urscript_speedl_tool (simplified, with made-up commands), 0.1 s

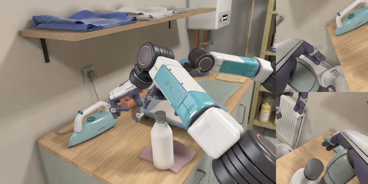R 63 369 712, -20 95 -24, -95 -13 27, 93, tips 15 -10 122, 24 104 119, 6 105 123, -9 31 78, -18 32 70. L -52 334 609, 0 100 0, 90 0 -44, 56, tips 15 -12 122, 24 -83 123, 6 -84 123, -8 -32 78, -18 -32 71. Camera 1459, -2 39 92, 100 5 0

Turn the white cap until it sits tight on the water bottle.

right: speedl(in_tool([-0.078, -0.048, -0.080, -0.10, 0.36, 0.16]), a=5)
right: rq_move(0)
right: set_thumb([0.000, 0.000, 0.000])
right: set_index([0.000, 0.000, 0.000])
right: set_middle([0.000, 0.000, 0.000])
right: set_ring([0.000, 0.000, 0.000])
right: set_little([0.000, 0.000, 0.000])
left: speedl(in_tool([0.013, 0.004, -0.006, 0.00, 0.00, -0.13]), a=5)
left: rq_move(100)
left: set_thumb([0.000, 0.000, 0.000])
left: set_index([0.000, 0.000, 0.000])
left: set_middle([0.000, 0.000, 0.000])
left: set_ring([0.000, 0.000, 0.000])
left: set_little([0.000, 0.000, 0.000])
